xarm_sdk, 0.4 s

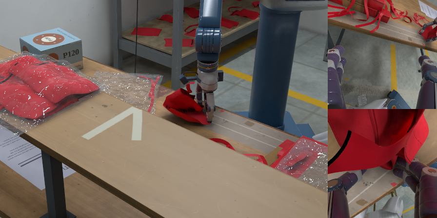R 596 -411 779, -5 4 -100, -99 -9 4, 48, tips 0 -36 147, 12 31 148, -12 26 147. L 641 37 911, 43 -70 -57, -66 -68 33, 126, tips 0 75 145, 12 -74 147, -12 -74 147. Camera 2009 -675 1598, -87 8 -49, 9 100 2
right.set_servo_cartesian([595.8, -410.9, 779.4, 177.5, 2.6, -84.8])
right.set_gripper_position(322)
right.move_thumb(0.0, -36.1, 147.0)
right.move_index(11.5, 31.0, 147.5)
right.move_middle(-11.5, 26.4, 146.7)
left.set_servo_cartesian([641.0, 37.4, 911.4, 150.2, -48.7, -21.0])
left.set_gripper_position(850)
left.move_thumb(0.0, 75.1, 145.4)
left.move_index(11.5, -74.1, 146.5)
left.move_middle(-11.5, -74.1, 146.5)

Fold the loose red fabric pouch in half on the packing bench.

right.set_servo_cartesian([594.7, -411.3, 788.8, 176.9, 2.7, -84.9])
right.set_gripper_position(78)
right.move_thumb(0.0, -13.3, 140.6)
right.move_index(11.5, 14.1, 142.9)
right.move_middle(-11.5, 12.2, 143.2)
left.set_servo_cartesian([641.5, 36.9, 911.0, 150.2, -48.7, -21.1])
